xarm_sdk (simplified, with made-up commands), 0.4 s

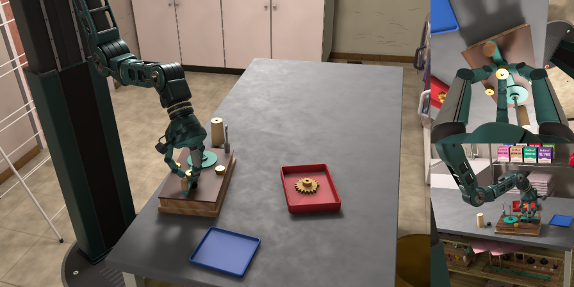R 521 -56 94, 0 0 -100, -94 33 0, 24, tips 0 -20 153, 18 10 153, -17 10 153. Base. Camera 1246 -664 747, -61 59 -52, 73 68 -7
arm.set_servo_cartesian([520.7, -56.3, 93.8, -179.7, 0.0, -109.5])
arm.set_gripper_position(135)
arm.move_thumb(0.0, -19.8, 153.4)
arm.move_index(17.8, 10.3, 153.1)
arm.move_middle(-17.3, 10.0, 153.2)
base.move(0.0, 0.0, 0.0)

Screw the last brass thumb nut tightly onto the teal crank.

arm.set_servo_cartesian([520.0, -56.3, 91.7, -180.1, 0.0, -146.7])
arm.set_gripper_position(37)
arm.move_thumb(0.0, -10.5, 148.4)
arm.move_index(8.3, 4.7, 147.8)
arm.move_middle(-7.1, 4.1, 147.1)
